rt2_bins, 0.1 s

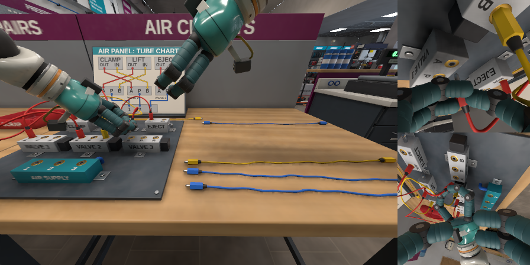R 455 60 1034, 19 72 -67, -95 -4 -31, 20, tips 0 -19 130, 12 18 131, -12 18 131. L 526 180 923, 54 -46 -70, 80 54 26, 0, tips 0 10 130, 12 1 126, -12 -11 131. Base. Head 0 26. Camera 200 0 1059, 90 0 -43, 0 -100 0

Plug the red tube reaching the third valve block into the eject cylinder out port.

0 128 128 128 128 128 128 214 128 128 128 128 128 128 128 128 128 127 127 125 128 128 128 255 128 130 130 128 126 129 128 126 129 128 128 128 128 128
